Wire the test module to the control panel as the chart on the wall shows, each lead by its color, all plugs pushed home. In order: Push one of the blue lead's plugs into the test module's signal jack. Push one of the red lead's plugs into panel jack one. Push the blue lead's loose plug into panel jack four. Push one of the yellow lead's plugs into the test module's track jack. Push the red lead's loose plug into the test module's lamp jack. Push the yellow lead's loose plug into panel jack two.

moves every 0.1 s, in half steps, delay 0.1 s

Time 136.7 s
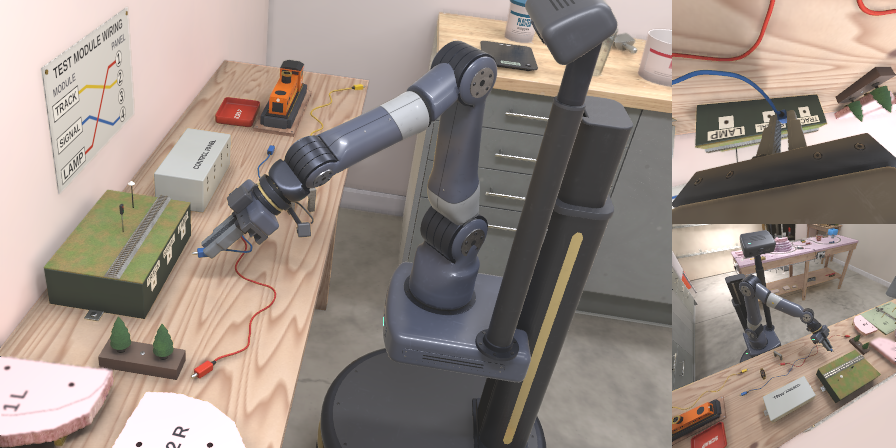C533 R460677491429568480528500404012e567610550

R488506511499536502500
R485514510499532502500
R485520510500528500500
R483522510500522500500
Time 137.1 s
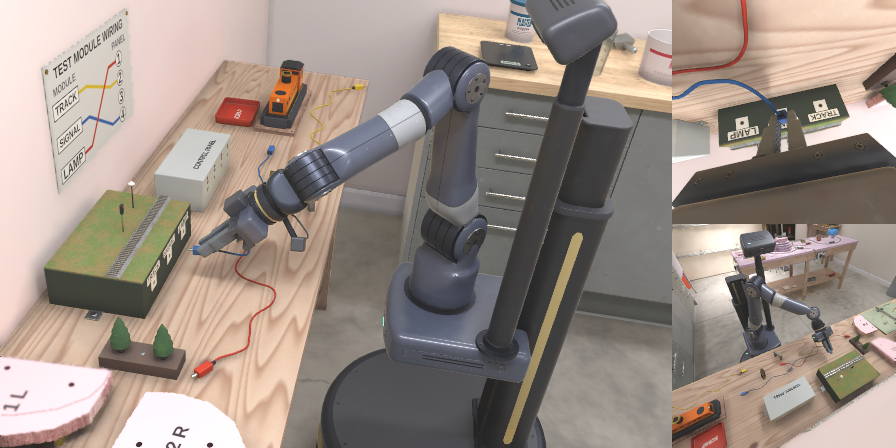C533 R457679493426567501499500400012e562612544

R485520508500516500500
R488516505500510500500
R493510504500506500500
hold
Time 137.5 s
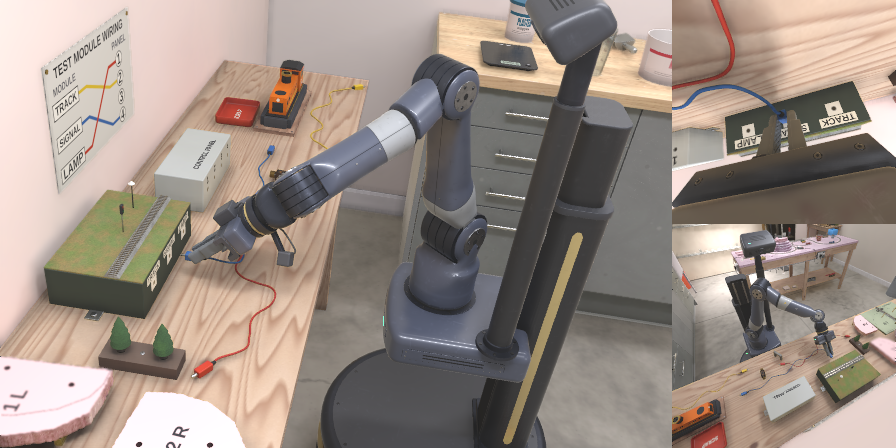C533 R454683494426567509488500401012e558614540

hold
hold
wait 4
R492496500
R484496498
